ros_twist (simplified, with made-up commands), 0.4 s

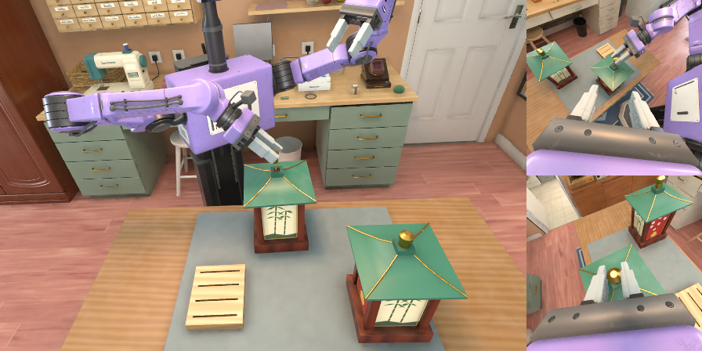R 484 -69 292, 56 52 -64, 69 -73 0, 26. L 451 159 488, 12 -70 -71, -99 -17 0, 56. Base. Camera 1050 -403 733, -70 37 -61, 51 86 -7

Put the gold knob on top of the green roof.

right_twist: {linear: {x: 0.003, y: 0.003, z: -0.004}, angular: {x: -0.01, y: 0.01, z: 0.00}}
right_gripper: {position: 0.000}
left_twist: {linear: {x: 0.000, y: 0.000, z: 0.000}, angular: {x: 0.00, y: 0.00, z: 0.00}}
left_gripper: {position: 0.056}
cmd_vel: {linear: {x: 0.000, y: 0.000}, angular: {z: 0.000}}
